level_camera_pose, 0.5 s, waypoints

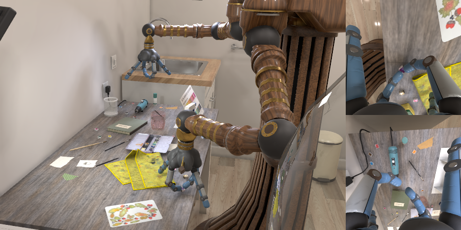R -132 535 2234, 0 100 0, 51 0 -86, 21, tips 0 -20 163, 144 0 160, 0 20 163, -146 0 157. L 55 734 1266, -3 100 5, -79 0 -62, 9, tips 0 14 163, 137 0 165, 0 -15 163, -137 0 164. Base. Camera 749, 1 33 95, 100 -3 0
R467634808500600500551500414021t500500500i500500500m500500500r500500500 L514683566497600505421500438009t500500500i500500500m500500500r500500500 B500500500

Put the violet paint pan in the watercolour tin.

Rt500500499i504500496r499500500 L511670574496600504459502409007t500499499i500500499m500502499
